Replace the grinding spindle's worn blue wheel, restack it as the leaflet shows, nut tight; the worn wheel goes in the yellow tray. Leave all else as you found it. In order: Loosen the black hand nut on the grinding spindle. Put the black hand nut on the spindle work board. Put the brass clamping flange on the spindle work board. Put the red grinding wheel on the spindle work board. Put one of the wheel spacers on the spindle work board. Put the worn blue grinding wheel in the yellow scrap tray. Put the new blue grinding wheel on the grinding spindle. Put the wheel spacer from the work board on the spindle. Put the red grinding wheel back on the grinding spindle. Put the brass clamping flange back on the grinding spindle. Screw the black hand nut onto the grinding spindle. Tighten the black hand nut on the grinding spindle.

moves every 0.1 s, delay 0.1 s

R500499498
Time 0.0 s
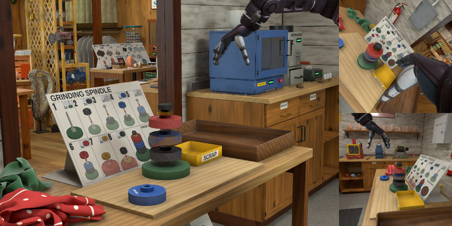C510 R550527640500600500408500540081t513490603i518589604m503590605r489590602l476588586e632483662

R500497499
R500490499e501491500
R501483499e501483501
R501479498e500478501
R501483498e500483501
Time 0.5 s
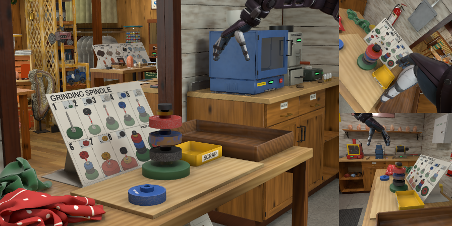C510 R550522640500600500408500540081t513490603i518589604m503590605r489590602l476588586e632480662

hold
hold
hold
hold
hold
hold
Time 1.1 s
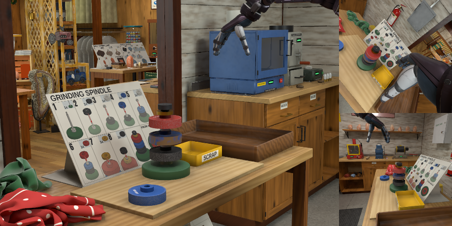C510 R550519640500600500408500540081t513490603i518589604m503590605r489590602l476588586e632476662

Ri499500500m500493500r500498500
Ri497500500m500474495r500479500l501492504
Ri496500500m501456478r501454487l503466504
Ri496500500m502457461r502451465l506448486
Rm501475464r502468455l505457464
Rm501492480r501490470l503480464
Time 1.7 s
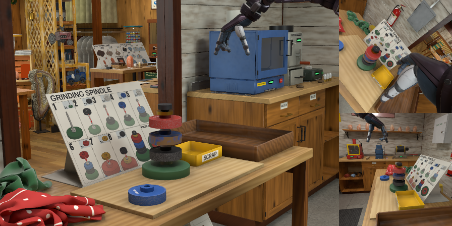C510 R550519640500600500408500540065t513490603i514589604m504545584r490544588l479552589e632476662

Rm500499493r501499487
Rm500500498r500500496
R501500499500501500500t500506501i500490501l500501496
R502505502500504500500t500512501i500486501
R504510505500509500500t500513501i500492501
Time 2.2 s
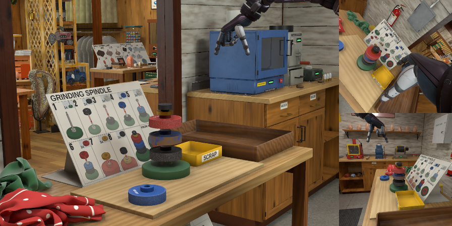C510 R550519640500600500408500540058t513491604i513586605m505537563r492534556l482532552e632476662

R506517509500515500500t500505500i500495500
R507521512500519500500t500502500i500498500
R508524513501520500500t500508500i500489500m500500499r500500499l500500499
R509524514501521500500t500502500i500498500m500499500e497502500
R509524514500521500500t500501500i500502500e496496496
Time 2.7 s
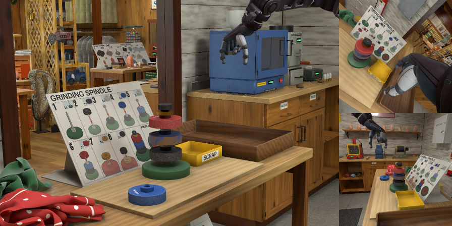C510 R552527645500600500420500561039t513503605i513573605m505537562r492534556l482533550e632477663

R509524514500521500500l501500500e495495495
R508523513500520500500r500500501e493499497
R508522512501519500500m500501500
R506517510500515500500
R504512506500510500500
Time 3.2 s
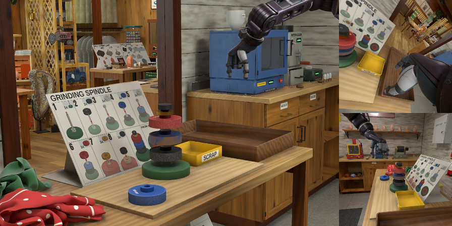C510 R556539653500600500445500584038t513504605i513575605m505536563r492534556l482533550e629477662

R502505502500505500500
hold
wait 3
R501499498
hold
hold
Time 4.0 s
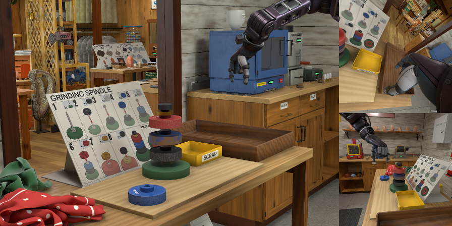C510 R557542655500600500453500588039t513504605i513575605m505537563r492534556l482533550e628478662

R500499498
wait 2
B501501500
B505506498
B513514494
B523524489
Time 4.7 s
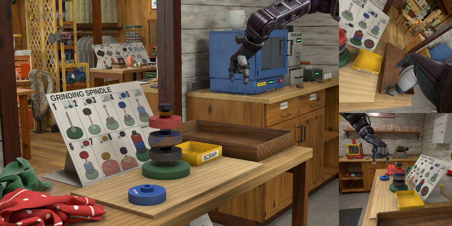C510 R557542654500600499453500588039t513504605i513575605m505537563r492534556l482533550e627478661

B531532485
B538539483
B543544481
B545547480
B546548479
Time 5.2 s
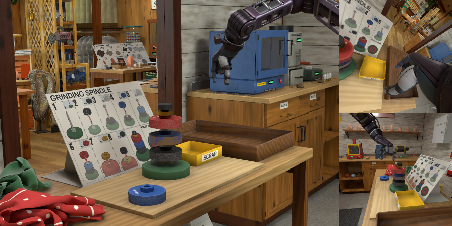C510 R540542650500600500458500591039t513504605i513575605m505537563r492534556l482533550e610478654

B545546479
B542543481
B536537484
B529530487
B520521490
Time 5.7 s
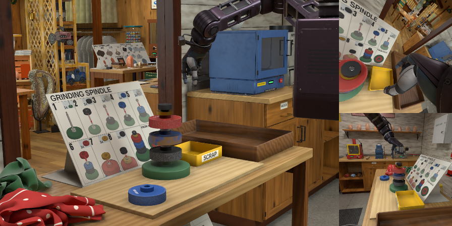C510 R516542647500600500464500593039t513504605i513575605m505537563r492534556l482533550e588478646

B511512494
hold
hold
hold
hold
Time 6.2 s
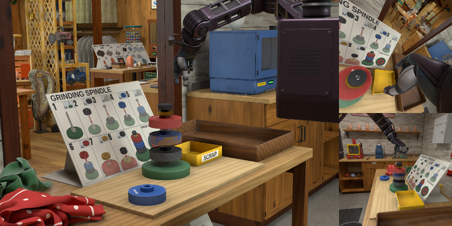C510 R512542646500600500466500594039t513504605i513575605m505537563r492534556l482533550e583478644

hold
hold
hold
hold
R499500497500504500500
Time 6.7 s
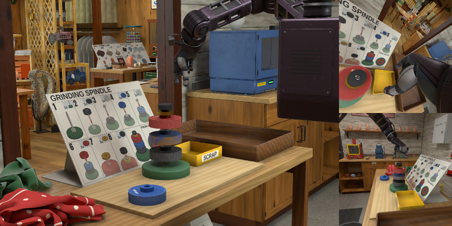C510 R511542646500600500466500594039t513504605i513575605m505537563r492534556l482533550e582478644

R496501494500508500500e488493492
R492503491500513500500e479488485
R490504490500516500500e473486481
R490504489501518500500e470487478
R490504490501519500500e470489477
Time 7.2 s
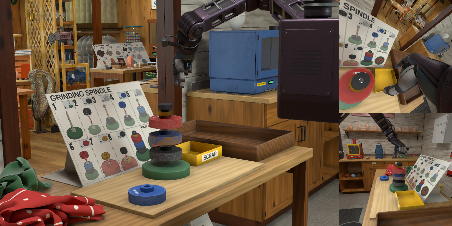C510 R509543644500600499480501598039t513504605i513575605m505537563r492534556l482533550e575475639

R490504490500520500500e470491475
R490504490500520500500e471493475
R490504489500520499500e472495474
R491505489500519499500e473499476
R491506490500519500500e475504480
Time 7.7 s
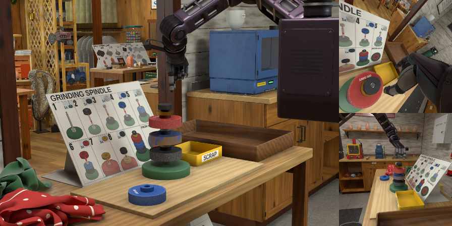C510 R504546640500600500513500599039t513504605i513575605m505537563r492534556l482533550e561471627

R491507491500519500500e476507482
R490509490500519500500e475509481
R490511489500518500500e475510479
R492511490500514501500e481509484
R495509492500509501500
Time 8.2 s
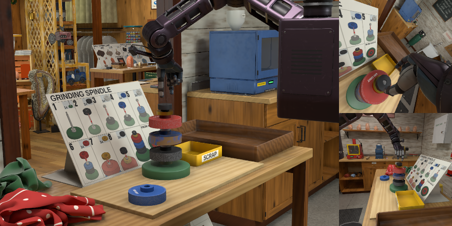C510 R500550636500600499543501590039t513504605i513575605m505537563r492534556l482533550e549474617

R498505495500504501500
hold
hold
hold
hold
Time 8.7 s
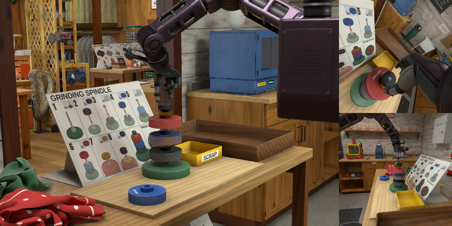C510 R498552634499600499550501587039t513504605i513575605m505537563r492534556l482533550e546476615

R501506498i500499500
R501512497501501499500t500508500i500491500m500500499r500500499
R502516497t500501500i500499500m500499500
R502514497t500511500i500490500m500500499l500500499
R502509497500499500500t500502500i500495500m500500501l500499500
R501503498500498500500t500510500i500488500
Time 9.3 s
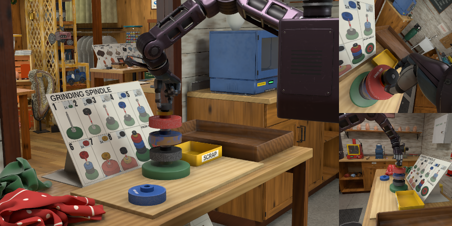C510 R499558633500600500551500586032t513509605i513570605m505536562r492534555l482533550e545479615

R500500498500497500500t500510500i500499500r500500501l500500501
R500499498500497500500t500505500i500498500
R500499498500496500500t501514497i502482496m500500498r500500499l500500499
R501500499500495500500t502527491i504467489m500500497r500500497l500500498
R501500499500493500500t503536485i506460482l501500498
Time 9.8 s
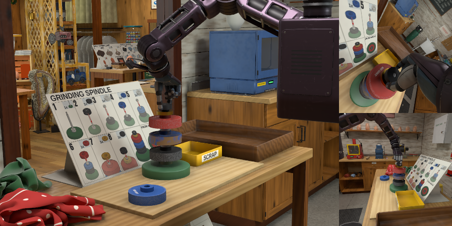C510 R499558633500600500547500588023t513515605i512565606m505537563r492534555l482533550e545478615

R501499498500491500500i507462483m500500497r500500498l501500498
R501499497500486500500t504539484i508461482r500500498l501500498e508497508
R500499498500481500500t503538485m500500497r500500498e512497514
R500499499500473500500i507460482r500500498l500500498e517498521
R500499499500466500500t498537485m500500497r500500498l500500498e522497524
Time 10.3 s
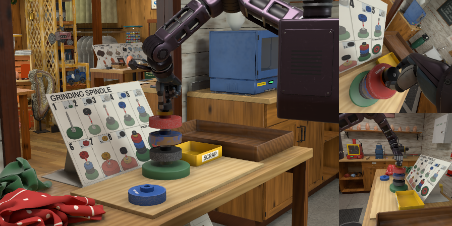C510 R499559633501600500530500595021t517516604i511563605m505537558r492533552l483533547e548477618

R500499499500457500500e529499530
R500499498500449500500t493536485m500500498r500500498l500501498e538507539
R500499498499445501500i507460481m500500498r500501498e546521549
R500500498499443501500e552536554
R501499499500444501500e552540547
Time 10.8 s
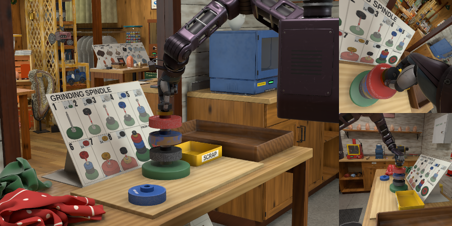C510 R499558633501600500460501592020t517518604i512564605m505537554r492534549l482534544e562480634

R501499500500444501500m500501499r500501499l500501499e547535535
R501499500500445500500
R501500500500445500500
R501499500500449500500
R500499500499453501500r499501499
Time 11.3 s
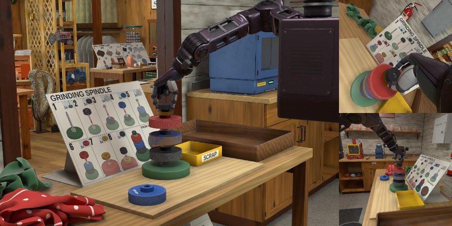C510 R499558633501600501403501524021t511517604i514564605m505538553r492535547l482535543e581493649

R499499500499456500500
R499499500499456500500
R499499500499454500500t505536485
R499499500499450500500
R499499499499446499500
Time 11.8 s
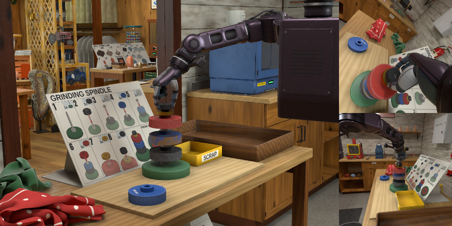C510 R499558633500600501412500452021t511517604i514563605m505538553r491536547l482535543e583502652

R499500499499444499500e457518486
R499500498499447499500t502528491i503468489e455504480
R499499497499462500500t500510498i500488498e464493482
R499499498500480500500t500499500i501501500
R499499498500493499500t499498499i502504500
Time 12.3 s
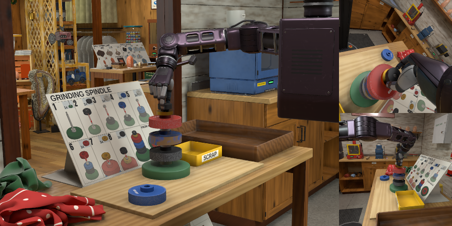C510 R499558633499600500476500403022t514516605i512563605m505538553r491536547l482535543e566508646

Rt498496499i501505500
Rt498487499i500512500m500499504r500500503l500500502
Rt499489500i500509500m500500505r500499503l500499503
Rt500494500i499502500m500500505r500498506l501498505
Rt500500501m500500505r500500504l500499503
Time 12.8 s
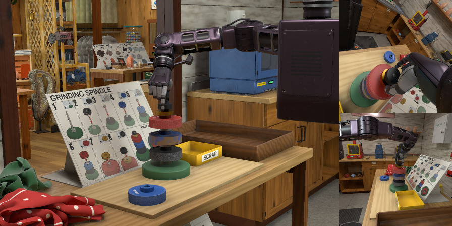C510 R498558633500600500482500402039t512505604i514575605m505537556r491535549l482535544e564508645

R501499499500504500500m500499504r500500503l500500503
R500500499500522500500t500502500m500499503r500500502l500500501e520493510
R501500499500542500500m500500502l500500501
R501499499500556500500t500501500r500500502l500500501e545481517
R502498498500558501500
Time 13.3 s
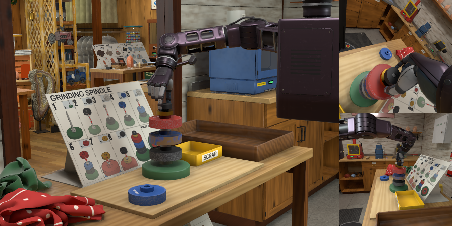C510 R498559634501600501458501409036t513506604i513573605m505536562r491534554l482533548e570505648

R501498498500555501500r500500501l501500501e529467503
R500498497500550501500
R499499497500544501500e500449484
R500499498499537501500
R501499499499533500500e488460479
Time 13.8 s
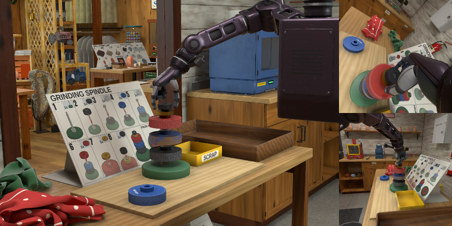C510 R498558633501600501404501472037t512506605i513573605m505537562r491534555l482533550e581489648

R502499499499530500500e493480488
R501500498500534499500e498501500
R500500499501544500500e497519508
R498499499501553501500e491532511
R498498500501558501500
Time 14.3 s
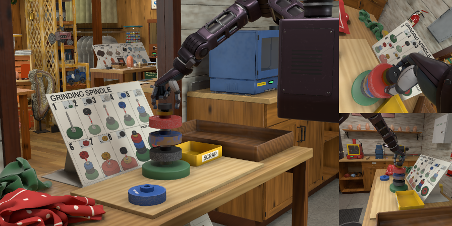C510 R499559633502600500404502528037t512506605i513573605m505537562r491534555l482533550e578482644

R499498499500560501500
R500499498501560500500e456491473
R500500497501559499500e452478460
R501500498501560499500e450471447
R500498498501560500500e455483451
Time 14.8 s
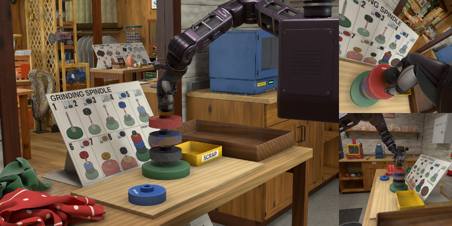C510 R499559633500600499467501595037t512506605i513573605m505537562r491534555l482533550e562484637

R501498499500560500500e459495455
R501499498500551499500t500509500i500490500e467500461
R500499498500529499500t500511500i500488500
R499499498500508500500t500511500i500493500
R500499499500497500500t500503500i500496500
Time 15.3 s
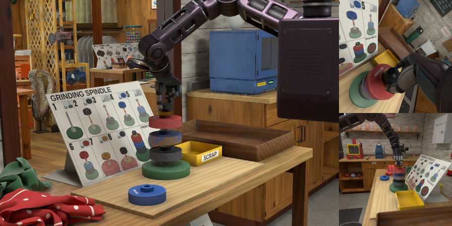C510 R499558633500600500548500588027t512512605i512566605m505537562r491534555l482533550e545479617

R501499499500494500500t501508499i501489498m500500497r500500498l500500498
R500499498500492500500t502515497i502482496e502494498
R500499498500483500500t501516497r500500498
R501499498500464500500t501519496i502481496m500500497r500500498l501500498e521494521
R501499499500448500500r500500498e534496536
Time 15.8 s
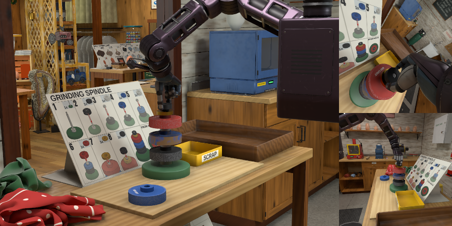C510 R499558634500600500538500593024t513514605i512564605m505537560r491534553l482533548e546477617

R501499499499438500500m500500497r500500498l501500498e543504547
R500499498499437501500m500500497r500500498l500500498e549517552
R500500497499436501500e556535558
R500499498500436501500t498518496m500500498r500500498l500500498e557541552
R500499499500436501500e552537539
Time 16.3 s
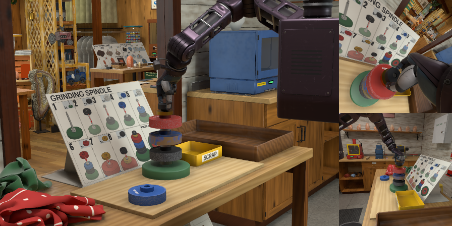C510 R498558633501600499447501585023t514515604i511564605m505537555r492534550l482533545e566482638

R501499499500439501500i504480495m500501498r500501498l500501499
R501499499500446501500
R501500499500451500500
R500499499500454500500e511520508
R500499499499455500500t500517496r500501499l500501499
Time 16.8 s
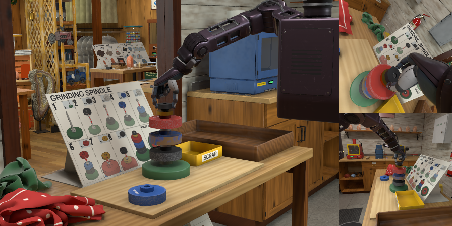C510 R499558634501600501400501508023t512515604i513564605m505538553r492535548l482534544e583493650

R500499499499455500500
R500500499499449500500
R500499499499443500500
R500499498499438500500e461523489
R501500498499437500500t500516497i501483496e450511481
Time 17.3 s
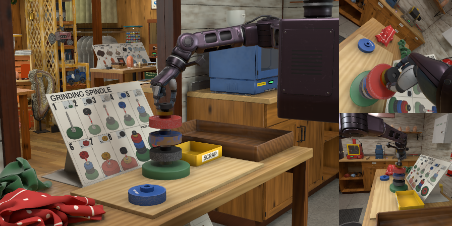C510 R498558634501600501425501434023t512515604i514564605m505538553r492536547l482535543e579507651

R501499498500451500500t500507499i500492499e457496480
R500499498500471500500t500499500i500501500e471491485
Rt500498500i501503500
R501499498500497499500t499496500i501504500
Rt499491500i500508500m500499503r500499502l500499501
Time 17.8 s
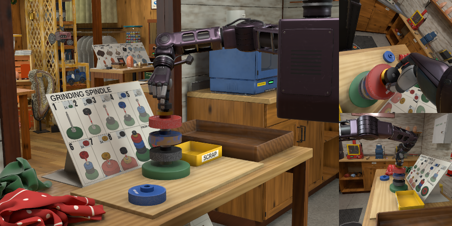C510 R498558633499600500481500402026t513513604i513566605m505538553r492536547l482535543e564507645

Rt500493500i500506500m500499506r500499503l500498504
Ri499504500m500498506l500499503
R500499499501506500500i499501500m500500505r500499505l501498503
R500499499501526500500m500500504l501498503e523491511
R501499500501545500500r500500504
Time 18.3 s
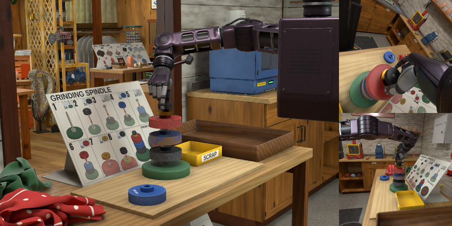C510 R498558633500600500480500402037t512506604i513573605m505536559r492534551l482533546e564507645

R502499499500556501500r500500502e545479516
R502499498500558501500l500501501
R501499497499554501500e526465501
R499499497499550501500
R499499498500543501500l500500501
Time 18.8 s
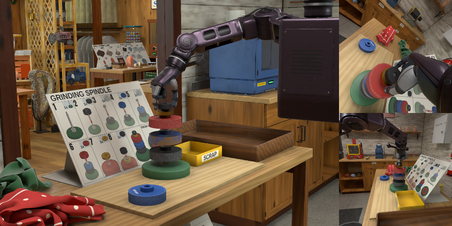C510 R499558634501600501415501448037t513505604i512573605m505536562r492534555l482532549e580496650

R500498498500536501500l500500501e490451477
R502498498500530500500e490467482
R502499498499528500500e494484490
R501501498499533500500e498503501
R500500499500543500500e497519508
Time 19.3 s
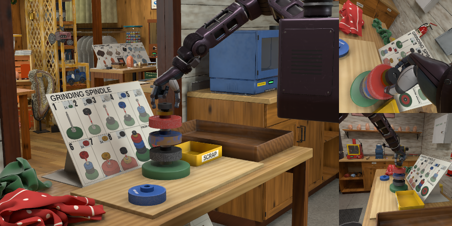C510 R499558633501600500400501503037t513505604i512573605m505536562r492534555l482533550e578479642

R498499500501552500500e490530510
R498498500501558501500e479529504
R499499499501560501500e466512490
R500499498501559500500e457494475
R500500497500559499500e452478460
